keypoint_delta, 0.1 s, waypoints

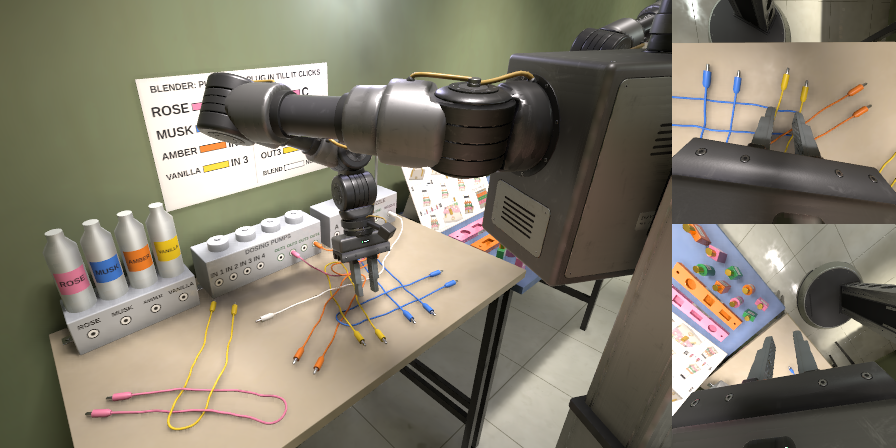R 528 341 885, 0 100 0, 22 0 -98, 26. L 54 495 678, 12 96 -26, -91 0 -42, 26. Camera 590, -1 45 89, 100 2 0

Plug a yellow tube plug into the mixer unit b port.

R500500500 L510516487505496490506495489
